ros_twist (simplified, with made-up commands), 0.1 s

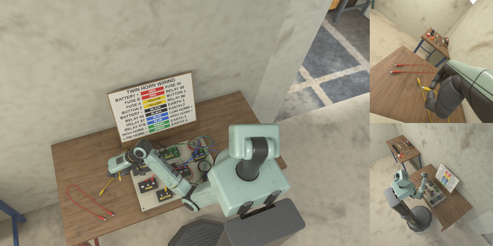R 446 379 150, 7 6 -100, 17 98 8, 0, tips 23 42 129, 25 65 131, 8 54 76, -14 51 67. Base. Camera -249 327 1574, 51 -22 -83, -35 -93 3

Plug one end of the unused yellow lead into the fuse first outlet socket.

twist: {linear: {x: -0.051, y: -0.190, z: 0.014}, angular: {x: -0.14, y: -0.52, z: -0.87}}
gripper: {position: 0.000}
thumb: {thumb_x: 0.000, thumb_y: 0.000, thumb_z: 0.000}
index: {index_x: 0.000, index_y: 0.000, index_z: 0.000}
middle: {middle_x: 0.000, middle_y: 0.000, middle_z: 0.000}
ring: {ring_x: 0.000, ring_y: 0.000, ring_z: 0.000}
cmd_vel: {linear: {x: 0.000, y: 0.000}, angular: {z: 0.00}}
